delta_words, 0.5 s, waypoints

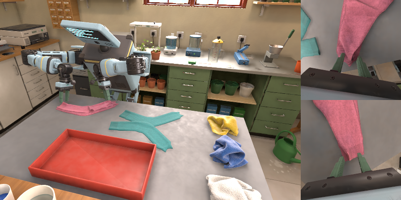R -565 634 1069, -10 94 -33, -30 -34 -89, 40. L -282 635 1107, 20 94 -28, -55 35 76, 38. Base. Camera 1476, 1 50 86, 100 -2 0

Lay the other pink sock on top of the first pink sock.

R right 37 up 53 away 6 tipaway 12 cw 8 tipright 6 open 9 L right 30 up 58 near 14 tipaway 8 ccw 8 tipleft 8 B500500500
